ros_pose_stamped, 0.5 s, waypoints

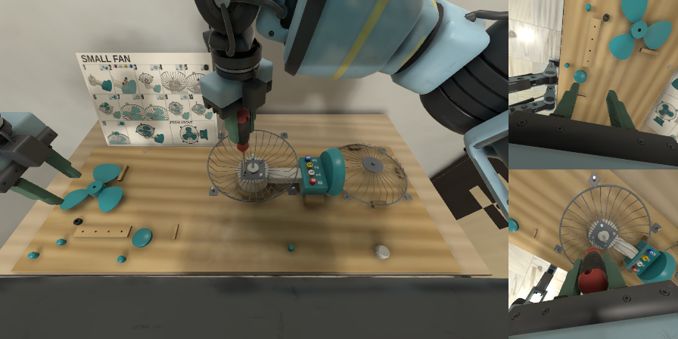R 476 26 262, 1 1 -100, 72 -69 0, 33. L 370 353 227, -1 0 -100, 100 -1 -1, 46. Base. Head 0 55. Camera 201 0 515, 58 0 -82, 0 -100 0
right_pose: {position: {x: 0.4763, y: 0.0259, z: 0.2617}, orientation: {x: -0.920, y: -0.391, z: -0.006, w: 0.003}}
right_gripper: {position: 0.0325}
left_pose: {position: {x: 0.3697, y: 0.3526, z: 0.2266}, orientation: {x: -0.709, y: -0.705, z: 0.002, w: 0.002}}
left_gripper: {position: 0.0457}
base: {forward: 0.0000, left: 0.0000, turn_left: 0.000}
head: {pan: 0.001, tilt: 0.954}

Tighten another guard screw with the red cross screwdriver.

right_pose: {position: {x: 0.4759, y: 0.0263, z: 0.2556}, orientation: {x: -0.911, y: -0.413, z: -0.006, w: 0.003}}
right_gripper: {position: 0.0000}
left_pose: {position: {x: 0.3698, y: 0.3525, z: 0.2266}, orientation: {x: -0.709, y: -0.705, z: 0.002, w: 0.002}}
